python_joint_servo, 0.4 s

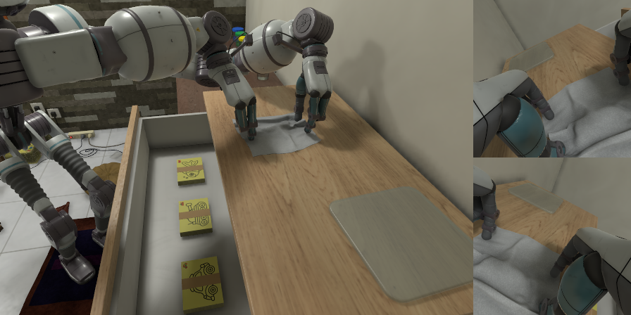R joints 142 -2 -96 82 68 -98 122, 793 238 972, 14 11 -98, 78 -62 5, 25, tips 22 25 153, 22 87 155, 9 54 93. L joints 105 42 -32 70 81 -88 -22, 904 360 972, -5 -14 -99, -76 65 -6, 26, tips 21 -25 152, 22 -87 155, 9 -54 92. Torso joints 272. Camera 1126 -306 1377, -44 65 -62, 83 56 1
right.servo_j([2.482, -0.030, -1.684, 1.423, 1.182, -1.714, 2.126])
right.gripper.move(0.025)
right.move_thumb(0.022, 0.025, 0.153)
right.move_index(0.022, 0.087, 0.155)
right.move_middle(0.009, 0.054, 0.093)
left.servo_j([1.829, 0.733, -0.564, 1.218, 1.415, -1.540, -0.384])
left.gripper.move(0.026)
left.move_thumb(0.021, -0.025, 0.152)
left.move_index(0.022, -0.087, 0.155)
left.move_middle(0.009, -0.054, 0.092)
torso.move(0.272)

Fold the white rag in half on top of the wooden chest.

right.servo_j([2.467, -0.023, -1.668, 1.412, 1.196, -1.701, 2.117])
right.gripper.move(0.005)
right.move_thumb(0.022, 0.041, 0.151)
right.move_index(0.025, 0.072, 0.152)
right.move_middle(0.009, 0.053, 0.089)
left.servo_j([1.845, 0.723, -0.583, 1.199, 1.401, -1.562, -0.382])
left.gripper.move(0.028)
left.move_thumb(0.021, -0.023, 0.154)
left.move_index(0.022, -0.088, 0.155)
left.move_middle(0.009, -0.053, 0.092)
